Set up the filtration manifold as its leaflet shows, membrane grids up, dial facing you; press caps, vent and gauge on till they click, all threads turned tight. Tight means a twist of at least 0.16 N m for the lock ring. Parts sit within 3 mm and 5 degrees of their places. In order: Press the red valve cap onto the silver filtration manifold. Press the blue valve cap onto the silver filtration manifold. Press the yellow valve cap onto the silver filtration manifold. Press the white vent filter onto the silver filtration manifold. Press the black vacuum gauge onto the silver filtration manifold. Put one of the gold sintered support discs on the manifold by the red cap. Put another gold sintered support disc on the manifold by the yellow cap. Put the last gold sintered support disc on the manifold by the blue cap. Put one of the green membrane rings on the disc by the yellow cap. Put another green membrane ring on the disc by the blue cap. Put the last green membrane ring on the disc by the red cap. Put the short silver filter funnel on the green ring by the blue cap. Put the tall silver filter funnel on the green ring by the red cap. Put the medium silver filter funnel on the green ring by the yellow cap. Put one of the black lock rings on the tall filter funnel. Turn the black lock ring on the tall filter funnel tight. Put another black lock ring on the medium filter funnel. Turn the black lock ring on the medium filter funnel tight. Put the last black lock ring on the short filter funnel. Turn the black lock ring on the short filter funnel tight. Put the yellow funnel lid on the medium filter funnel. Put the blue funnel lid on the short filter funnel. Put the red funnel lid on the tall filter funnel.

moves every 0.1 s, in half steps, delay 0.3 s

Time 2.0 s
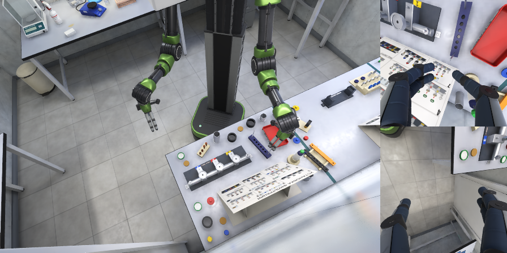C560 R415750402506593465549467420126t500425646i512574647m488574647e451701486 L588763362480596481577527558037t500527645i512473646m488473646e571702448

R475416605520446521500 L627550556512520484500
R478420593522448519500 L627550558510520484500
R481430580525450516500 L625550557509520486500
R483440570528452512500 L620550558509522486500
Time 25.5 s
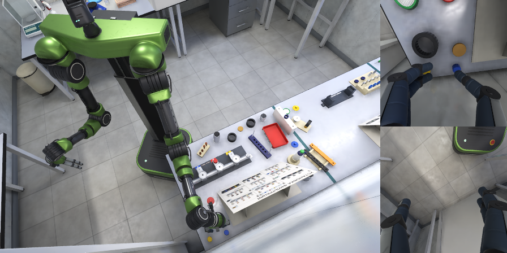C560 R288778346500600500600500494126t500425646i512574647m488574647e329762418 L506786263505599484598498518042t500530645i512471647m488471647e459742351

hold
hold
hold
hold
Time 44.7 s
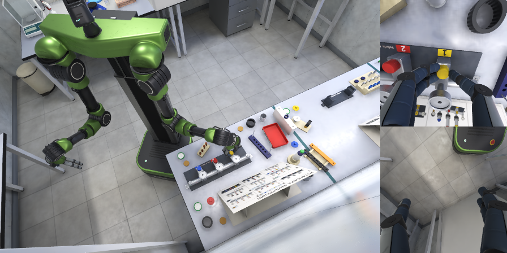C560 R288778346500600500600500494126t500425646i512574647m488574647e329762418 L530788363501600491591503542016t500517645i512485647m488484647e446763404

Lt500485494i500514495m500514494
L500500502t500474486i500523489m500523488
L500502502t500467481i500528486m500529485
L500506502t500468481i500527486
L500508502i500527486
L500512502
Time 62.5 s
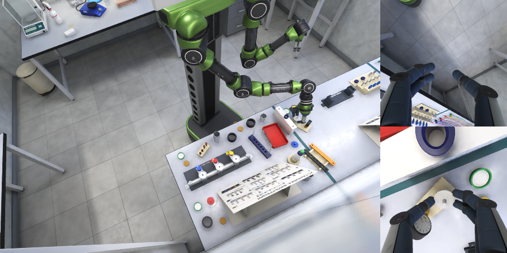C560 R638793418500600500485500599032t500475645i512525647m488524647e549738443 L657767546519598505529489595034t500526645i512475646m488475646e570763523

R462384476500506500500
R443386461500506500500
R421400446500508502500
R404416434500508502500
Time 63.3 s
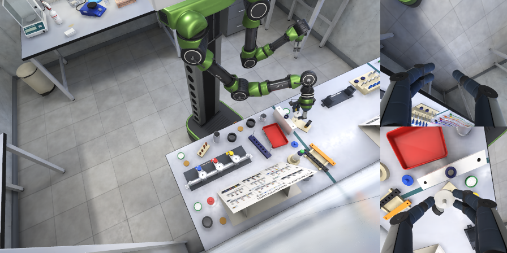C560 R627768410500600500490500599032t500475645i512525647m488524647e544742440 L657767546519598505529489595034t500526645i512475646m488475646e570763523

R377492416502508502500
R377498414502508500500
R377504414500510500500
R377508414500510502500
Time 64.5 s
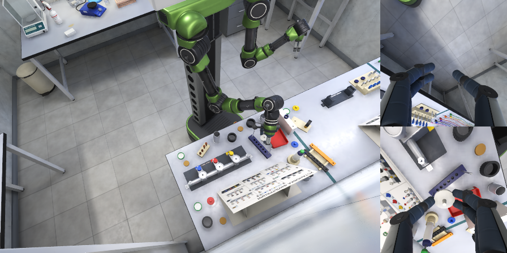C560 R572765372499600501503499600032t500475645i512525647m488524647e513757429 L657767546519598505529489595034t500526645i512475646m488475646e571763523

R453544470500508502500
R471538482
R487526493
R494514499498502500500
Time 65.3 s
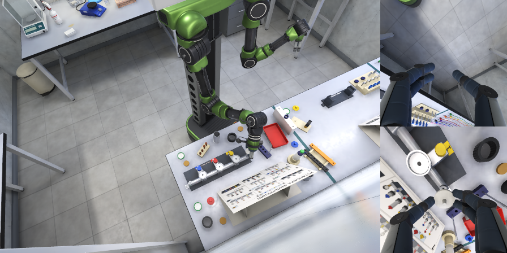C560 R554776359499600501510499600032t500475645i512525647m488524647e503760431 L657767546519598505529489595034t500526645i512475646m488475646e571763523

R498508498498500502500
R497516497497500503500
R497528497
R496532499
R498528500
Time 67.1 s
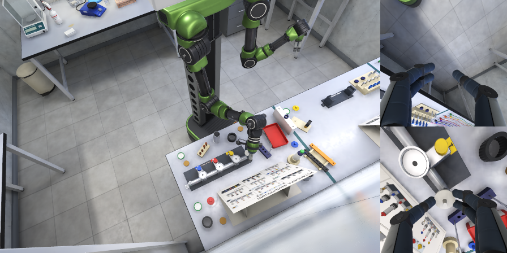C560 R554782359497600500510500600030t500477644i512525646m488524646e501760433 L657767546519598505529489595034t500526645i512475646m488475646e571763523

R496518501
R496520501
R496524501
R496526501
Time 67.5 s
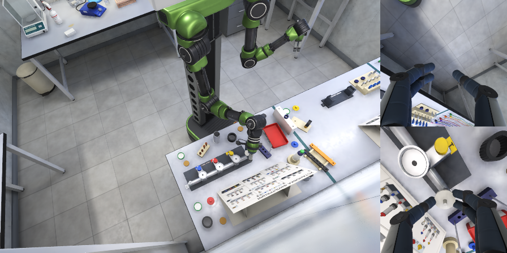C560 R554783359498600499510501599029t500477644i512524646m488524646e501760433 L657767547519598505529489595034t500526645i512475646m488475646e571763523

R496530501i500471489m500471489
R496534501
R496536501
R496538501
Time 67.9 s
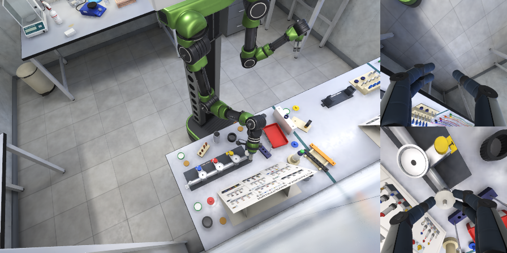C560 R554783359498600499510501599029t500477644i512524646m488523646e501760433 L657767547519598505529489595034t500526645i512475646m488475646e571763523

hold
R499502496500500500500
hold
hold
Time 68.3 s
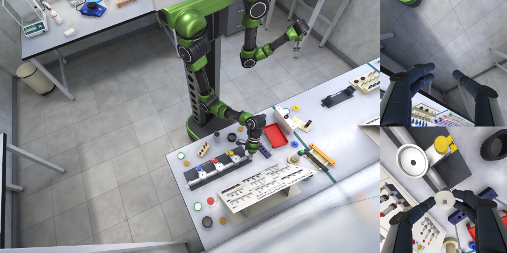C560 R554783359498600499510501599029t500477643i512524645m488523645e501760433 L657767547519598505529489595034t500526645i512475646m488475646e570763523

hold
hold
hold
Rt500523491i500480494m500481494
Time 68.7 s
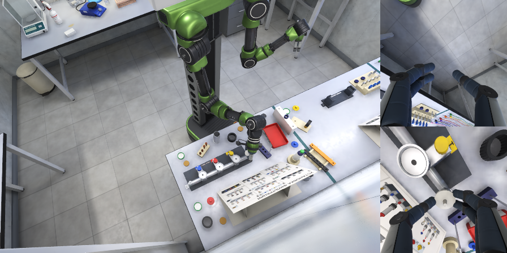C560 R554783358498600500510500600029t500477643i512525646m488524646e501760433 L657767546519598505529489595034t500526645i512475646m488475646e571763523

R498504498t500506498i500495499m500495499
Rt500499500i500501500m500501500
Rt500498500i500502500m500502500
Rt500497500i500502500m500502500 L498500500
Rt500494500i500504500m500505500
Rt500492501i500506500m500507500
Rt500493501i500506500m500507500
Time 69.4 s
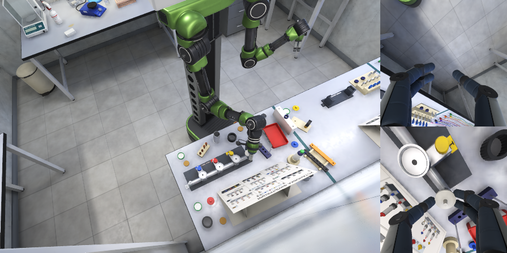C560 R554783358498600500510500600034t500476644i512527646m488527646e501760433 L657767546519598505529489595034t500526645i512475646m488475646e571763523

Rt500495501i500503500m500503500
Rt500497501
R500498502
hold
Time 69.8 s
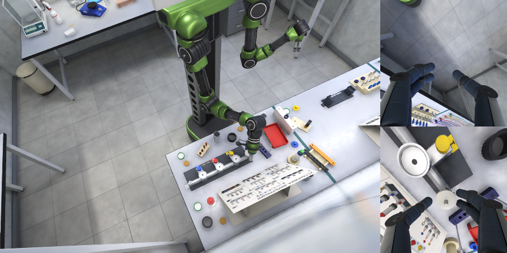C560 R554784358498600499510501599047t500468644i512533646m488533646e501760433 L657767546519598505529489595034t500526645i512475646m488475646e571763523

hold
R498480502t500503500i500498500m500498500
R500458502t500513497i500491499m500491499
R507432506500498500500t500504499i500497500m500497500
R520420512500494500500t500514496i500489498m500489498
R548430527500486500500t500494502i500503501m500503501
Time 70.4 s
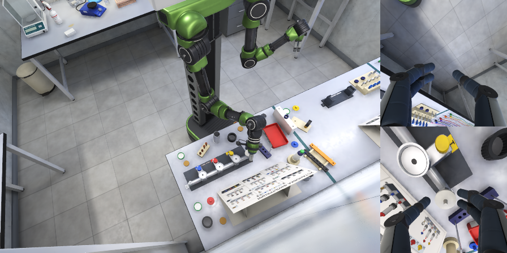C560 R554783358498600499510501599050t500466645i512534646m488533646e501760433 L657767546519598505529489595034t500526645i512475646m488475646e570763523

R579448541500478500500
R605472555500472500500
R620488562502468500500
R627500566502466498500i500501500
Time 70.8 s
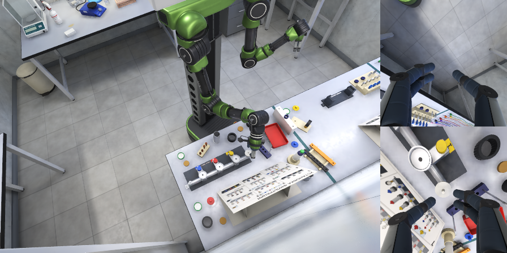C560 R557773359498600499507501600032t500477643i512526645m488526645e505759430 L657767546519598505529489595034t500526645i512475646m488475646e570763523

R629504566500466498500
R629506568500466498500
R629506568500466498500
R629508568500466498500
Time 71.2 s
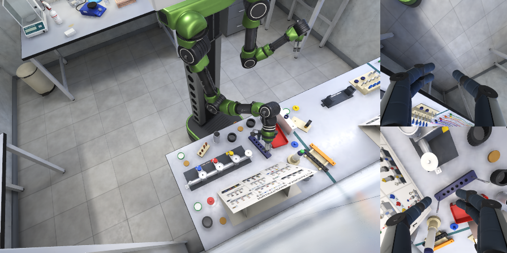C560 R574769368498600499492501600046t500468646i512531647m488531647e513757429 L657767546519598505529489595034t500526645i512475646m488475646e570763523

R629506566500466498500
R629506566500466498500
R629506566500466498500
R629506568500466498500
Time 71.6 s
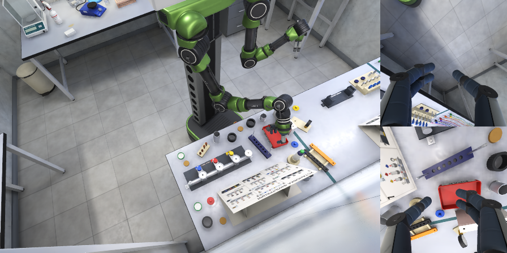C560 R595771378498600499474501596047t500468646i512532647m488531647e522754430 L657767546519598505529489595034t500526645i512475646m488475646e570763523

R629506568500466498500
R629506568500466498500
R627506566500466498500
R624510563502466498500
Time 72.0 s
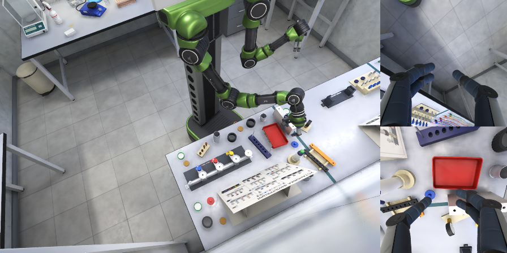C560 R615772389498600498456501590047t500468646i512532647m488531647e532749432 L658767546519598505529489595034t500526645i512475646m488475646e570763523

R616514560503466497500
R597524551501466496500
R575532541501468496500
R548536527500472498500
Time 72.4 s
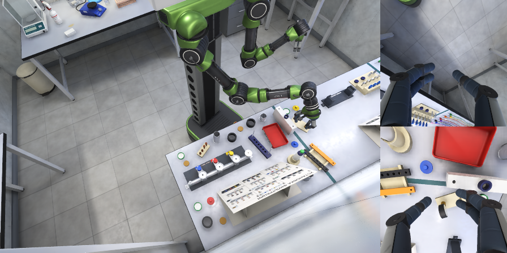C560 R635773399498600498441500581047t500468646i512532647m488531647e545741434 L658767546519598505529489595034t500526645i512475646m488475646e570763523

R526534514500478498500
R509524504
hold
R498504500
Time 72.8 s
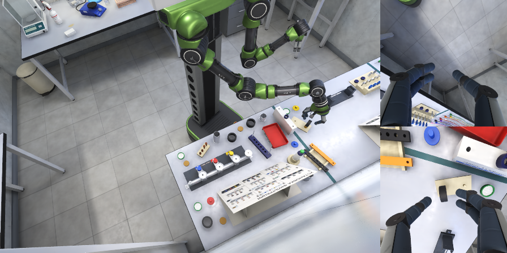C560 R649778406499600499428500569047t500468646i512532647m488531647e552734435 L658767546519598505529489595034t500526645i512475646m488475646e570763523

hold
hold
hold
hold
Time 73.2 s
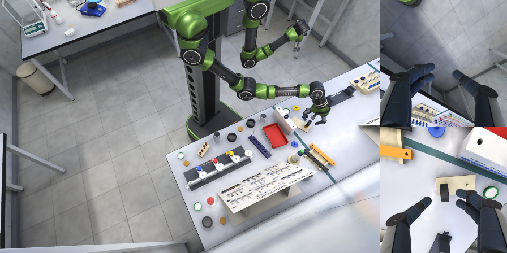C560 R651781407500600499424500565047t500468646i512532647m488531647e553734435 L657767546519598505529489595034t500526645i512475646m488475646e570763523

hold
hold
R496496499
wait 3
R496520501502502500500t500505500i500496500m500496500
R495540503i500495500m500495500
R495548503502504500500t500506500i500495500m500495500
R495540503t500506500i500495500m500495500
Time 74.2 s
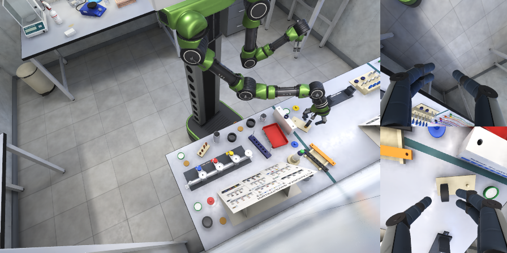C560 R651781406500600499424501565047t500468646i512532647m488531647e553734435 L658767546519598505529489595034t500526645i512475646m488475646e570763523

R496524501t500506500i500495500m500495500
Rt500506500i500495500m500495500
Rt500506500i500495500m500495500
Rt500506500i500495500m500495500
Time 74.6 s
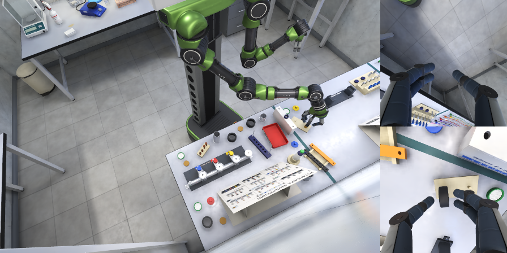C560 R651787407500600500425500566035t500474646i512526647m488526647e552734435 L658767546519598505529489595034t500526645i512475646m488475646e570763523

Rt500506500i500495500m500495500
Rt500506500i500495500m500495500
Rt500506500i500495500m500495500
Rt500501500i500495500m500495500
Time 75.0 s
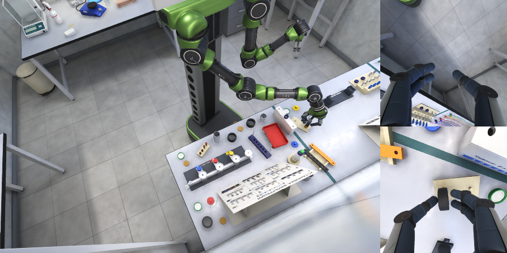C560 R650788407500600500425500566022t500481646i512521647m488520647e552734435 L657767546519598505529489595034t500526645i512475646m488475646e570763523

R498498502t500504498i500498499m500498499
Rt500508496i500496498m500495498
Rt500513495i500494497m500493497
Rt500512495i500492497m500492497
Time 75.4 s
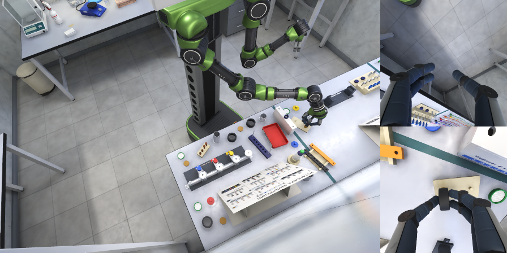C560 R650788407500600500425500566015t500485647i512517647m488517647e552734435 L658767546519598505529489595034t500526645i512475646m488475646e570763523

R498494500m500491497
R498478500t500510496i500491497
R496456499
R488426497500502500500
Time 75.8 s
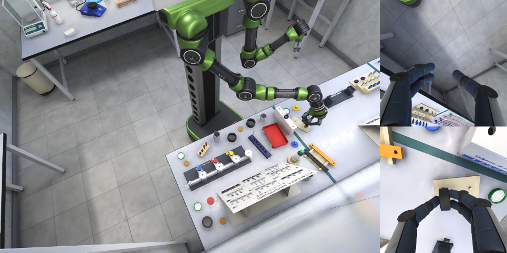C560 R650789407500600500425500566013t500487645i512517646m488517647e552734435 L658767546519598505529489595034t500526645i512475646m488475646e570763523

R475402493500506500500
R452392486500510500500
R429392477500512500500
R404408469500514500500
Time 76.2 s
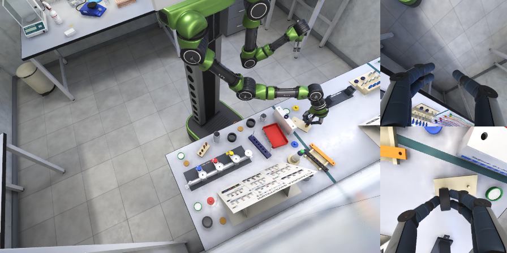C560 R650784407500600500425500566013t500487645i512517646m488517647e552734435 L658767546519598505529489595034t500526645i512475646m488475646e570763523

R387422466500514500500
R379444464502516502500
R379458464502516502500
R393472467502516502500
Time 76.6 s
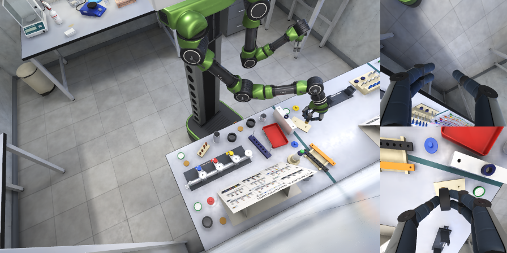C560 R642768404500600500429500570013t500487645i512517646m488517647e548738434 L658767546519598505529489595034t500526645i512475646m488475646e570763523

R406482472500514502500
R429488479500512502500
R448492485500510502500
R467494491
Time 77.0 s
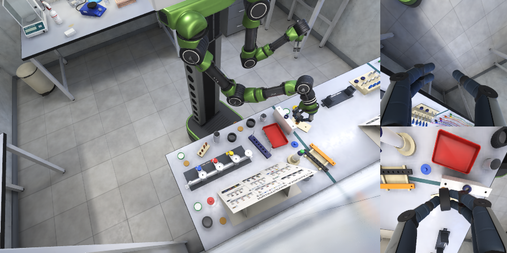C560 R624760398500600500435500576013t500487645i512517646m488517647e539745433 L657767546519598505529489595034t500526645i512475646m488475646e570763523

hold
hold
hold
hold
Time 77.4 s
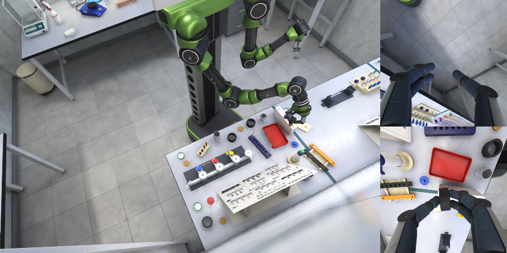C560 R615758396500600500440500580013t500487645i512517646m488517647e534748432 L657767546519598505529489595034t500526645i512475646m488475646e570763523

hold
B499496500
B498488500
R496498499 B496479500
B494470500
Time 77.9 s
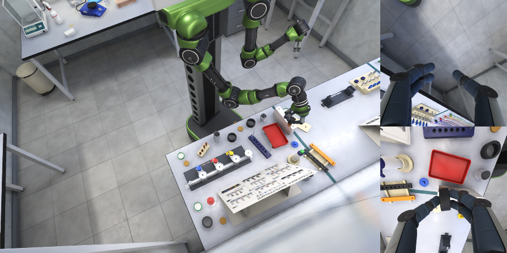C560 R614758395499600500440499580013t500487645i512517646m488517647e534748432 L658767546519598505529489595034t500526645i512475646m488475646e570763523

B492462499
R494498499 B491455499
B489449499
B488443500
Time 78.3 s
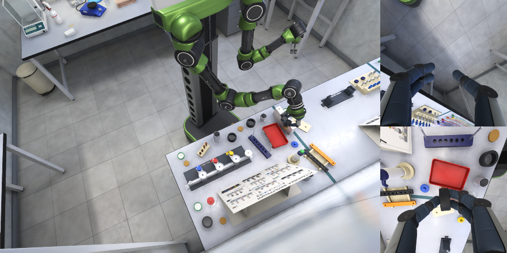C560 R606758390499600500440499580013t500487645i512517646m488517647e527748428 L650767542519598505529489595034t500526645i512475646m488475646e564763519

Rt500509497m500490496 B487437500
B487433499
B486430499
B486428499
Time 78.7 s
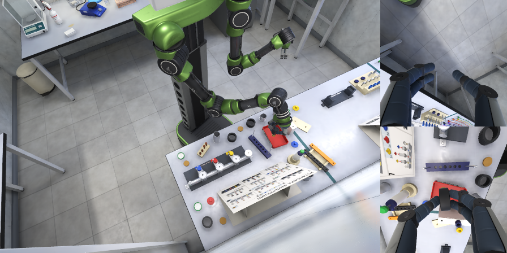C560 R587759379499600500440499580013t500487645i512517646m488517647e509748418 L630767530519598505529489595034t500526645i512475646m488475646e546763508

B485427499
B485427499
B485429499
B486431499
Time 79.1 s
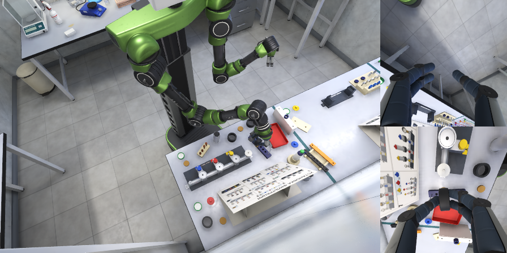C560 R561759363499600500440499580013t500486646i512516646m488516646e484748402 L605767514519598505530489595034t500526645i512475646m488475646e521763493

B487434499
B488438500
B489444500
B490450499
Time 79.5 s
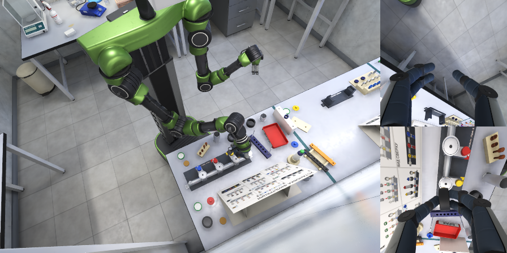C560 R535758348499600500441499580013t500486646i512516646m488516646e458748387 L579767499519598505530489595034t500526645i512475646m488475646e495763477

B491456499
B492464500
B494472500
B496481500
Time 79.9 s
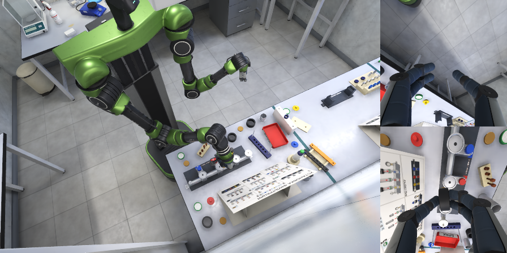C560 R514758336500600500441499581013t500486646i512516646m488516646e437748375 L559767486519598505530489595034t500526645i512475646m488475646e474763465

B498490500
hold
hold
hold
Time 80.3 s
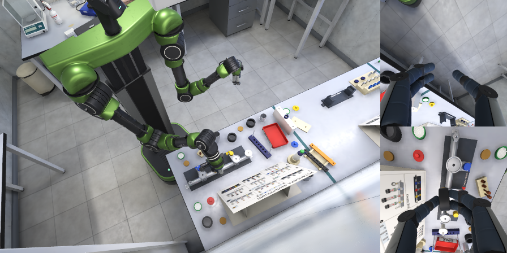C560 R505758330500600501441499581013t500486646i512516646m488516646e426748368 L550767481520598505530489595034t500526645i512475646m488475646e463763458

hold
hold
hold
hold
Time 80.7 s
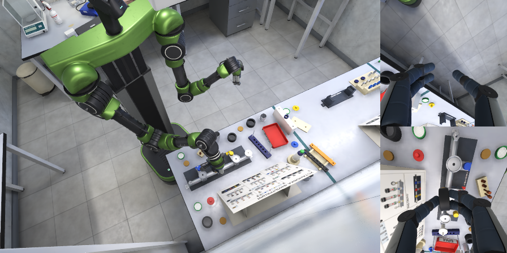C560 R506759331499600500441499581013t500486646i512516646m488516646e426748368 L551767482519598505530489595034t500526645i512475646m488475646e463763458

hold
hold
hold
hold
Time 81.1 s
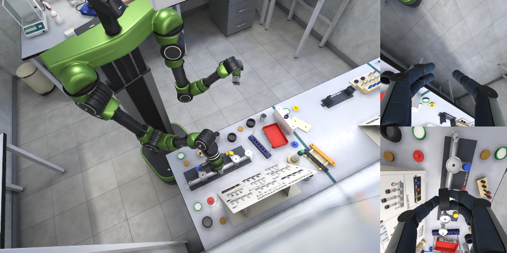C560 R505759330499600500441499581013t500486646i512516646m488516646e425748368 L550767481519598505530489595034t500526645i512475646m488475646e463763458

hold
R478500495500502500500
R459504489500504500500
R430510481500508500500
R407512474500512500500
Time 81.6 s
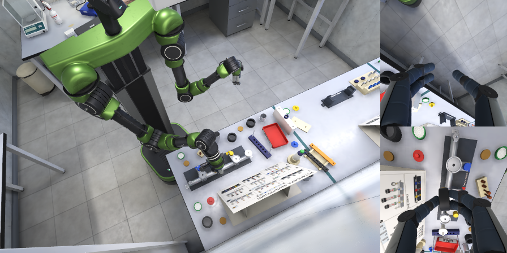C560 R505758330499600500441499581013t500486646i512516646m488516646e425748368 L550767481519598505530489595034t500526645i512475646m488475646e463763458

R386516469500514500500
R375518465500516500500
R376524465500516500500
R384530467500516500500
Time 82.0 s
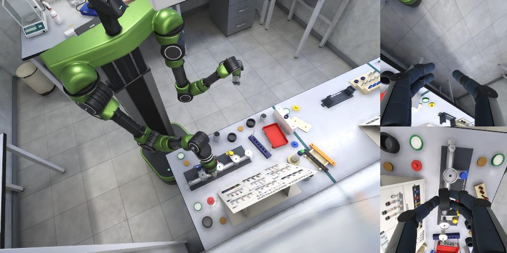C560 R495760328499600500444499583013t500486646i512516646m488516646e420751368 L550767481519598505530489595034t500526645i512475646m488475646e463763458

R403536473500516500500
R425540480500516502500
R452540488500514502500
R471534494500510502500
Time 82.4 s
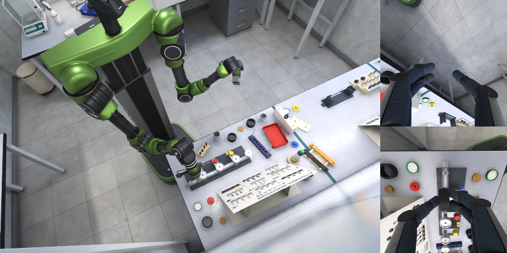C560 R477764322500600500452500587013t500486646i512516646m488516646e407757370 L550767481519598505530489595034t500526645i512475646m488475646e463763458

R486524497
hold
hold
hold
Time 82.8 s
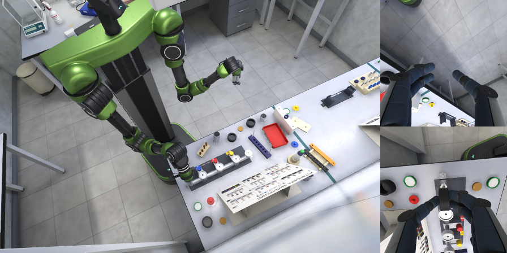C560 R469770320499600501458499591013t500486646i512516646m488516646e399760372 L550767481519598505530489595034t500526645i512475646m488475646e463763458

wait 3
R498506502500500498500
R498516502
R498526502
R498530502
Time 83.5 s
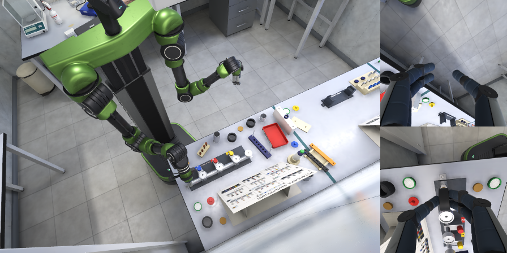C560 R469771320499600500458499591013t500486646i512516646m488516646e398760373 L550767481519598505530489595034t500526645i512475646m488475646e463763458

R500526500
R498518502
R498510502
hold
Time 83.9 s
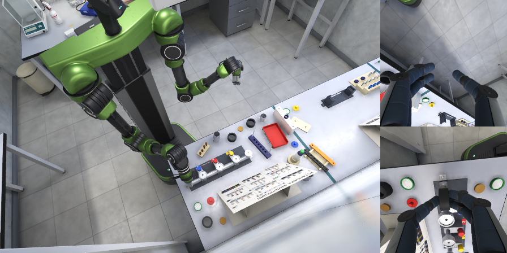C560 R469775320500600501458499591013t500486646i512516646m488516646e396760373 L550767481519598505530489595034t500526645i512475646m488475646e463763458

hold
hold
hold
R498498500
